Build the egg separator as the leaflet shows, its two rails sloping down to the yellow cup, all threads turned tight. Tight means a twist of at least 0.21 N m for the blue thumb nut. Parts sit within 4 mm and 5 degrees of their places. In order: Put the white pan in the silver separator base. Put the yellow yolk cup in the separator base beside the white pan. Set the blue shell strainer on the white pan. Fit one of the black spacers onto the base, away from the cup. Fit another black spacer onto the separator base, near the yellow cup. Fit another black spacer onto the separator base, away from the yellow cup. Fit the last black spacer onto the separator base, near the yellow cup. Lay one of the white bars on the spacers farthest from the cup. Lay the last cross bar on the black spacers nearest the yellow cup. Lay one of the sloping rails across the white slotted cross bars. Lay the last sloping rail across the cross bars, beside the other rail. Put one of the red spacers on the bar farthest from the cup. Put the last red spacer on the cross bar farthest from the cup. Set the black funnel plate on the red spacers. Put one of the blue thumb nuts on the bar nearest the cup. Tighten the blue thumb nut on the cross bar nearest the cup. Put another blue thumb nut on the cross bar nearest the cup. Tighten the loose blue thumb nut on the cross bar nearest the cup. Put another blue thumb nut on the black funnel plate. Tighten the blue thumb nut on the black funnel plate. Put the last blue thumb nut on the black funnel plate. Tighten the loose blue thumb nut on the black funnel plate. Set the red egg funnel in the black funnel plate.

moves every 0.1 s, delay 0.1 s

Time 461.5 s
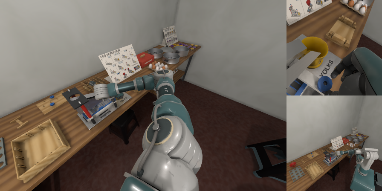C545 R446629370480597515553498585015t511524625i515564625m507544574r490540566l479539560e523574350 E435545

R489499509t506507499
R489499509t507509499
R489499502t506511499
R489498490t504510498
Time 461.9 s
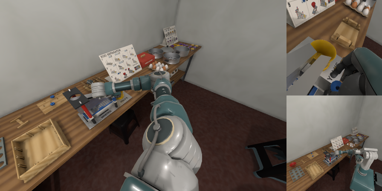C545 R441630373480597515554498584012t516527624i515565625m507544574r490540566l479539560e520576350 E435545

R493498483t500501500
R502499485t498497500
R510499489
R514500490
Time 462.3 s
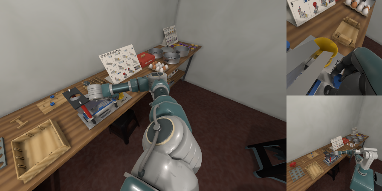C546 R439629369479596516554498584010t516530624i516567626m507544574r490540566l479539560e517577349 E435545

R516500488i499496499
R515500487i499492499
R513500494i499489498
R512500507500500500500i500489498
